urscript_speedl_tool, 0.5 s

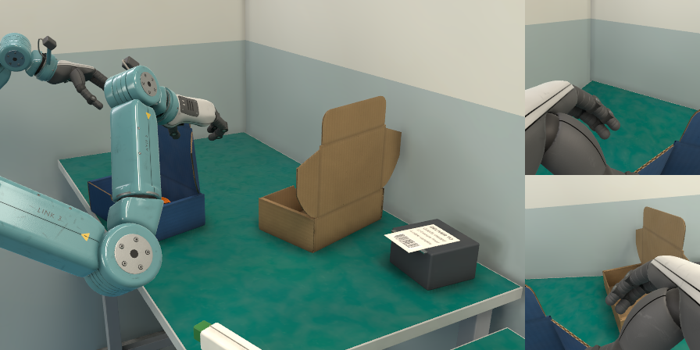R -133 333 1127, -12 69 71, 98 -3 20, 53, tips 15 13 125, 21 81 125, 4 81 125. L -370 334 1396, 69 70 -21, -32 3 -95, 53, tips 15 -13 124, 22 -80 126, 4 -81 125. Base. Camera 1374, 0 35 94, 100 0 0

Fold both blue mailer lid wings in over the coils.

speedl(in_tool([-0.005, -0.006, 0.035, -0.02, 0.00, 0.02]), a=5) # right
rq_move(150) # right
set_thumb([0.000, 0.017, 0.000]) # right
set_index([0.000, -0.010, 0.000]) # right
set_middle([0.000, -0.012, 0.000]) # right
speedl(in_tool([-0.001, -0.001, 0.040, -0.01, 0.00, 0.01]), a=5) # left
rq_move(145) # left
set_thumb([0.000, -0.013, 0.000]) # left
set_index([0.000, 0.010, 0.000]) # left
set_middle([0.000, 0.011, 0.000]) # left
set_base([0.000, 0.000, 0.000])
